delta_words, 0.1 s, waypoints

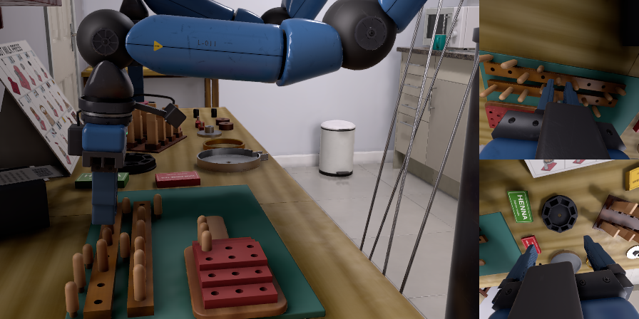R -219 150 1108, 0 100 0, -18 0 98, 94. L -181 247 653, -9 100 -1, -16 0 99, 22. Base. Camera 316, 0 26 97, 100 0 0

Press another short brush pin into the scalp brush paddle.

R away 1 L down 26 cw 1 B500500500
